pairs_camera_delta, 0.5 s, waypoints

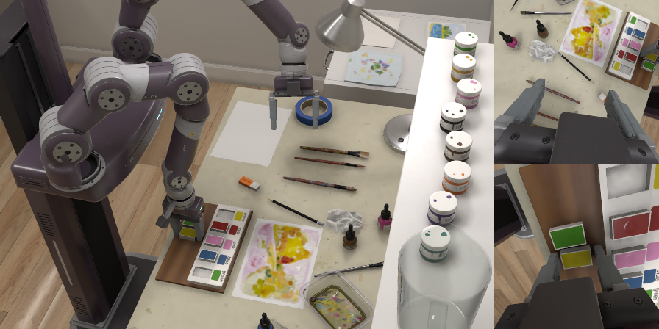R -152 174 1898, 7 70 71, 95 17 -26, 54. L 121 -102 1853, 3 97 23, -99 1 10, 94. Base. Camera 1484, -7 -70 -71

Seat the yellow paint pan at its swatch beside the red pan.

R: position x=+0 y=+0 z=-1 grip=-17 | L: position x=+0 y=+0 z=+0 | base forward=+0 left=+0 turn_left=+0.0
